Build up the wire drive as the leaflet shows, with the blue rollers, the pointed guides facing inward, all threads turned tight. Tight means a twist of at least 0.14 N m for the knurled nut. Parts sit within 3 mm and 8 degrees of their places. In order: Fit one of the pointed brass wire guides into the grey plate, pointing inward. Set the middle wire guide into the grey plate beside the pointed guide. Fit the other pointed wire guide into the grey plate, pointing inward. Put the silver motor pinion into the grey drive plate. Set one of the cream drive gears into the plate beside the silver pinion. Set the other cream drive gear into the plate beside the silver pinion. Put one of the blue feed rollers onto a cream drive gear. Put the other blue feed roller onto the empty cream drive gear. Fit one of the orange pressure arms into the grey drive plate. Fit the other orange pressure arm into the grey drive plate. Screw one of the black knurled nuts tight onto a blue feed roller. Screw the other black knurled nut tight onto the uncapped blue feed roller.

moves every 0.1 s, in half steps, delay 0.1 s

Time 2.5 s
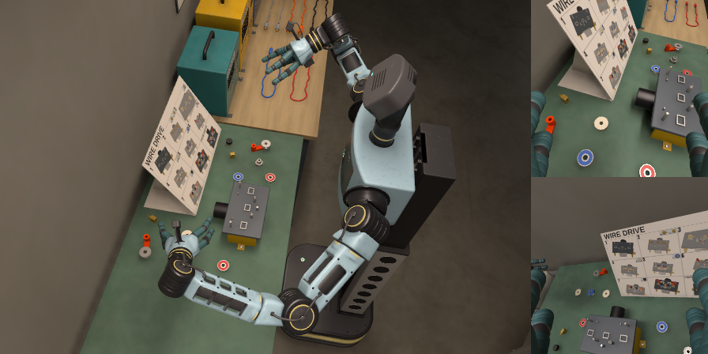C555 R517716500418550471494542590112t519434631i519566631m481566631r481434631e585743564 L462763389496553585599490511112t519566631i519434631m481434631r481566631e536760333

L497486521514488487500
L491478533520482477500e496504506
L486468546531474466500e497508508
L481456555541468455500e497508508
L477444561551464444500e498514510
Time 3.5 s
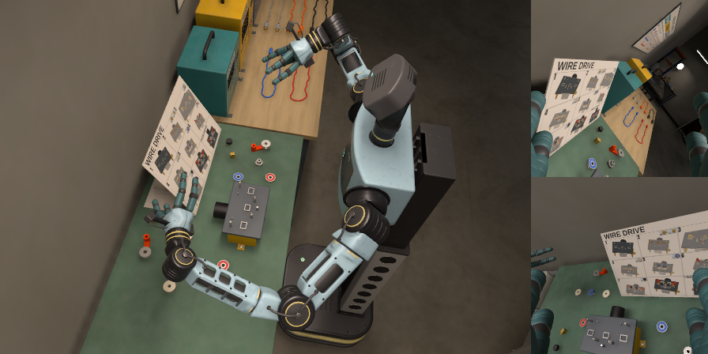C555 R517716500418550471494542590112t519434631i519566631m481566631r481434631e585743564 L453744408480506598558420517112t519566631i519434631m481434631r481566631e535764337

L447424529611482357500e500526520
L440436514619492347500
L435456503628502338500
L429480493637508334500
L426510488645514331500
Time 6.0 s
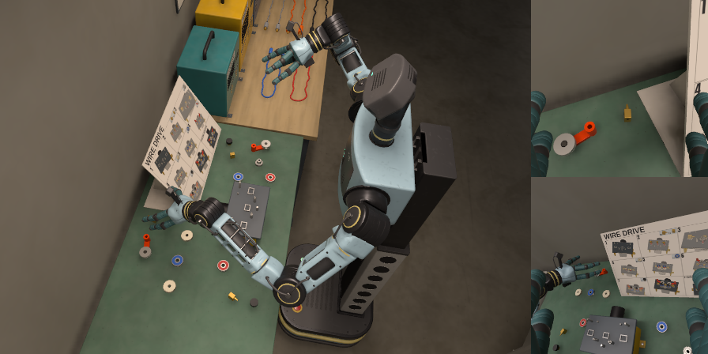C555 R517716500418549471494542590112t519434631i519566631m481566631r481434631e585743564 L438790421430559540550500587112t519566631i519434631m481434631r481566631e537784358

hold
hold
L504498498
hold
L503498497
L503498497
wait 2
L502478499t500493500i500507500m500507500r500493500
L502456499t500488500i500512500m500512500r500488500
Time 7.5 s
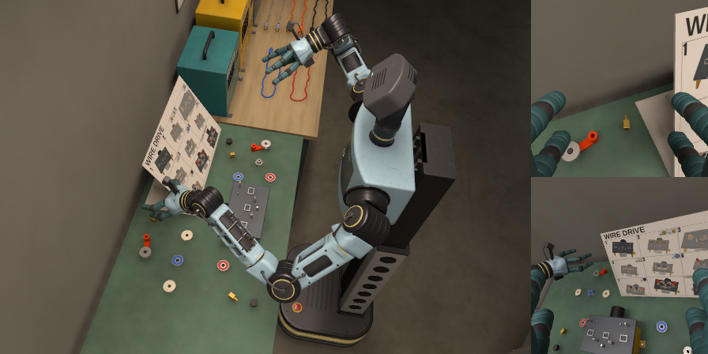C555 R517716500418549471494542590112t519434631i519566631m481566631r481434631e585743564 L437778422430559539549500587079t519547631i519451631m481451631r481549632e532780360

L470550527501498502500t500489500i500511500m500511500r500489500
L470582527t500489500i500511500m500511500r500489500
L474598525t500488500i500511500m500511500r500489500e509518524
L477604522t500488500i500512500m500512500r500488500e510518522
L481606520501498502500t500494500i500512500m500512500r500488500e509516524
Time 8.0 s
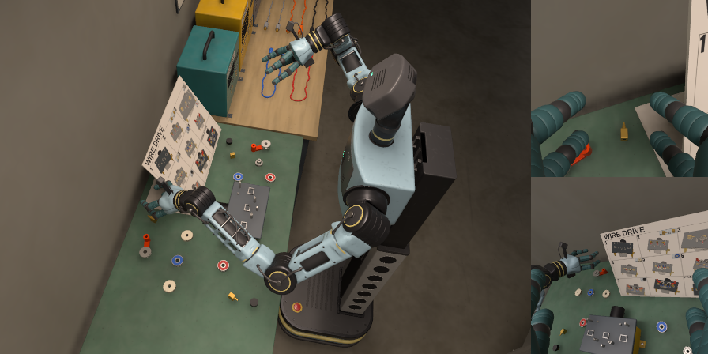C555 R517716500418550471494542590112t519434631i519566631m481566631r481434631e585743564 L431789428429559539548500588046t519529631i519467632m481467632r481533632e531781366

L480608518t500494500i500506500m500506500r500494500
L480606518i500506499m500506499r500494499
L481600517t500493499i500508498m500508498r500492498
L482592519501498502500t500499499i500502499m500502499r500498499
L483576516t500501500i500501500m500501500r500499500
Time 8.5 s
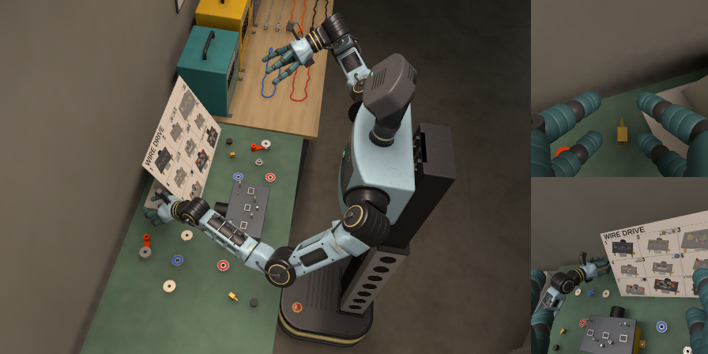C555 R517716500418550471494542590112t519434631i519566631m481566631r481434631e585743564 L426811432429558539548500588024t519520631i519479631m481479631r481521631e532783372

L485558516
L492536510
L495518504
hold
hold
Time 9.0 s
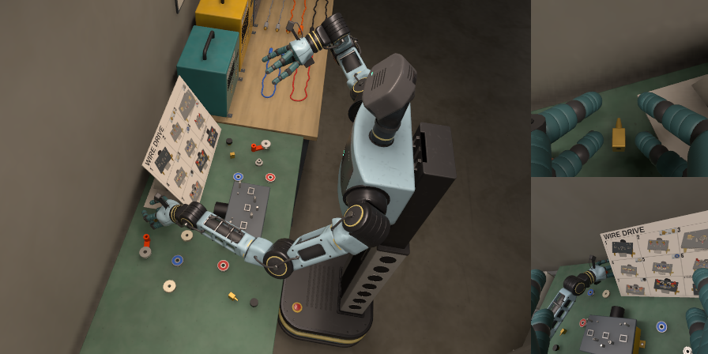C555 R517716500418550471494542590112t519434631i519566631m481566631r481434631e585743564 L423820435428558538547500588027t519522631i519479631m481479631r481521631e531783378

hold
hold
L495516502
L487532506
L486542508501500502500
L489540505
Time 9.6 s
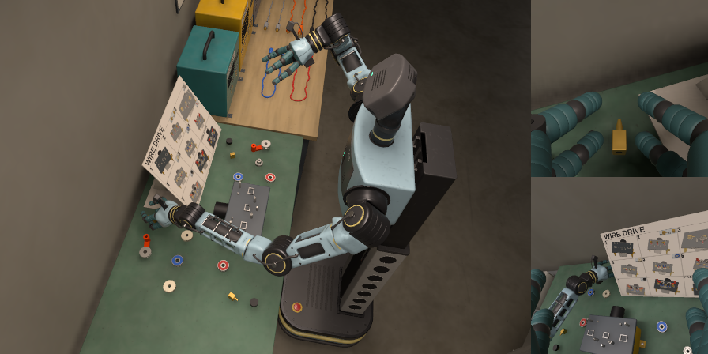C555 R517716500418549471494542590112t519434631i519566631m481566631r481434631e585743564 L421823435428558538547500588027t519522631i519479631m481479631r481521631e530782380

L495528502
hold
hold
hold
hold
Lm500508500r500493500
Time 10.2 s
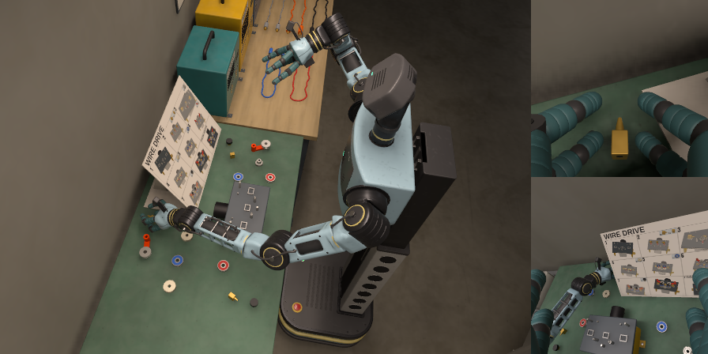C555 R517716500418549471494542590112t519434631i519566631m481566631r481434631e585743564 L420828436427557538547500588027t519522631i519479631m481479631r481521631e528781383

Lm500508501r500492501
Lm500509500r500491500
hold
Lr500496500
Lm500505499r500493499
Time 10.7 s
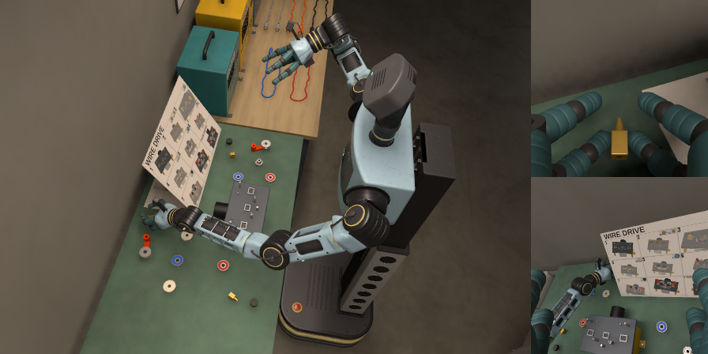C555 R517716500418550471494542590112t519434631i519566631m481566631r481434631e585743564 L420828436428557538547500588027t519522631i519479631m481486632r481514632e528781383

Lm500508499r500491498
Lm500510498r500489497
Lm500512496r500488495
Lm500514494r500487494
Lm500514494
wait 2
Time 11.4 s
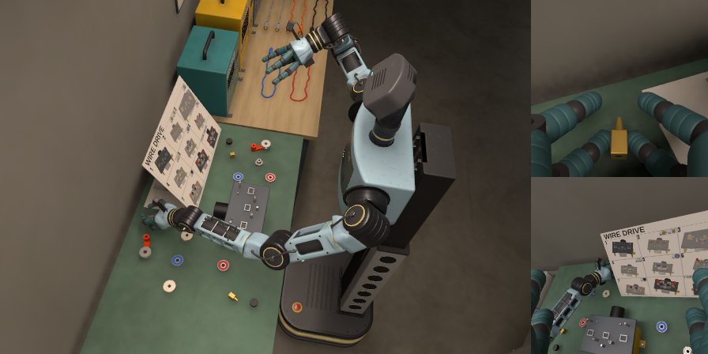C555 R517716500418550471494542590112t519434631i519566631m481566631r481434631e585743564 L420828436427557538547500588027t519522631i519479631m481487632r481513632e528781383

L512492483
L522482466
L534466445
L544450432e537526413
L547442426
L548442427
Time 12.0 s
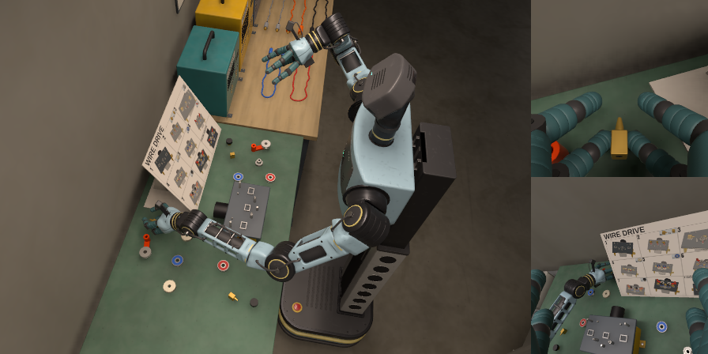C555 R517716500418549471494543590112t519434631i519566631m481566631r481434631e585743564 L424824429427557538547500588027t519522631i519479631m481488632r481513632e533785374

L542454437
L534468449
L523482468
hold
hold
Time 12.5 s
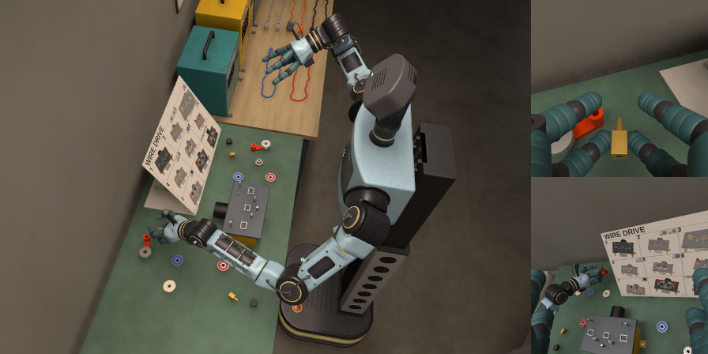C555 R517716500418549471494542590112t519434631i519566631m481566631r481434631e585743564 L432815417427557538547500588027t519522631i519479631m481488632r481513632e540787360

hold
hold
B497503500
B489510500
B478520500
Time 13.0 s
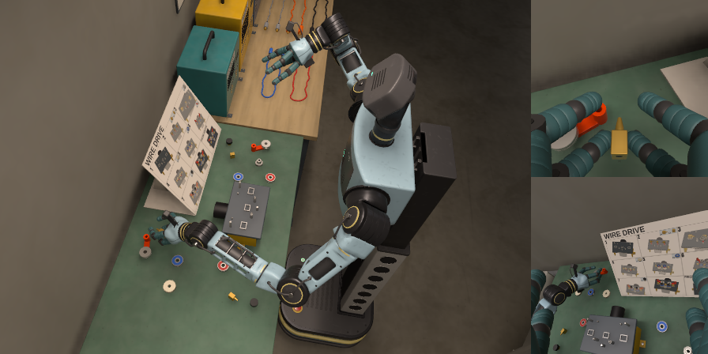C555 R517716500418550471494543590112t519434631i519566631m481566631r481434631e586743564 L433815416428557538547500588027t519522631i519479631m481488632r481513632e541787359

B467529500
B460536499
B458538499
B461536499
B467530500
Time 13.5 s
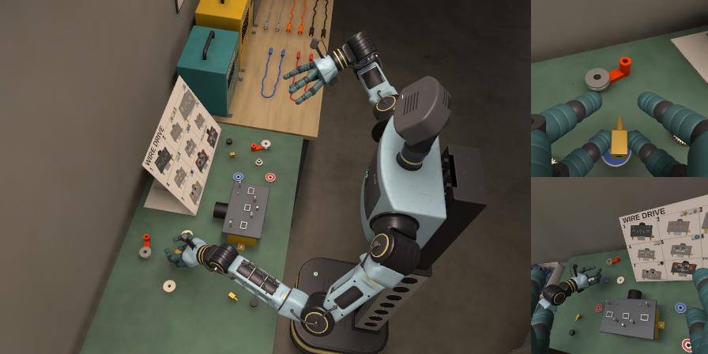C555 R535715479418549471494542591112t519434631i519566631m481566631r481434631e601742546 L450814395427557539547500588027t519522631i519479631m481488632r481513632e556787341

B476521500
L496502506 B488510500
hold
hold
hold
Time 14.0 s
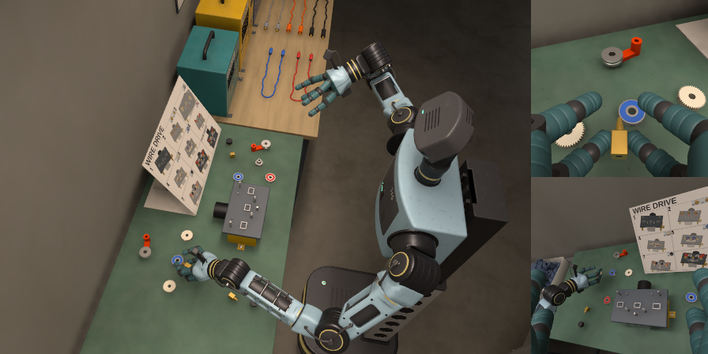C555 R542716471418549471494542590112t519434631i519566631m481566631r481434631e610743535 L457815387428557539547500588027t519522631i519479631m481488632r481513632e564787330

hold
hold
hold
hold
hold
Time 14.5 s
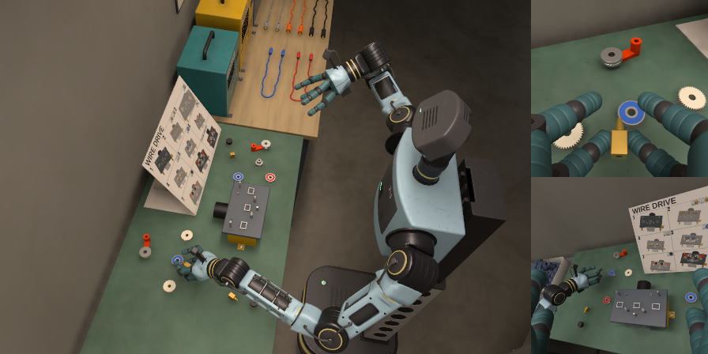C555 R542716471418549471494542590112t519434631i519566631m481566631r481434631e610743535 L457815387428557539547500588027t519522631i519479631m481488632r481513632e564787330

hold
hold
hold
hold
L514496507500508500500
